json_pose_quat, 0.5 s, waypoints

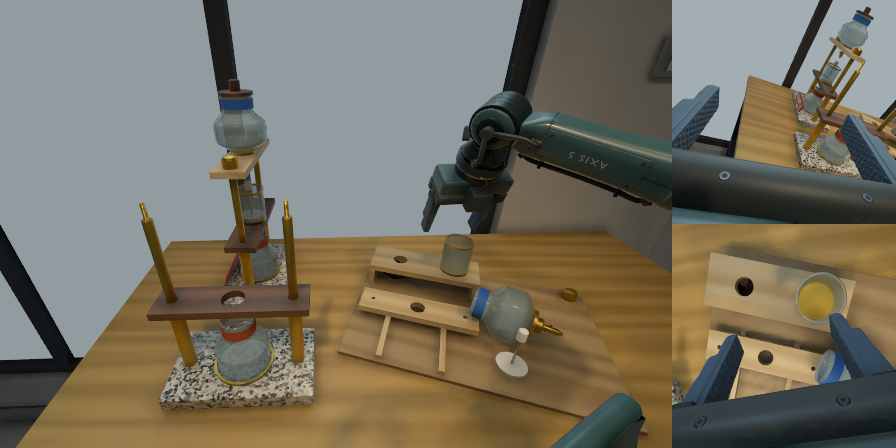R 472 -469 184, 35 -13 -93, -37 -93 -1, 78. L 399 275 269, 84 -54 -7, -52 -84 16, 110. Base. Head -28 29. Camera 110 -43 463, 78 -41 -48, -47 -88 0
{"right": {"position": [0.472, -0.469, 0.184], "rotation": [0.033, 0.964, -0.186, 0.188], "gripper": 0.078}, "left": {"position": [0.399, 0.275, 0.269], "rotation": [0.245, 0.716, -0.146, 0.637], "gripper": 0.110}, "base": [0.000, 0.000, 0.000], "head": [-0.489, 0.498]}

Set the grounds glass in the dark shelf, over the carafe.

{"right": {"position": [0.466, -0.511, 0.157], "rotation": [0.039, 0.958, -0.214, 0.186], "gripper": 0.079}, "head": [-0.486, 0.498]}
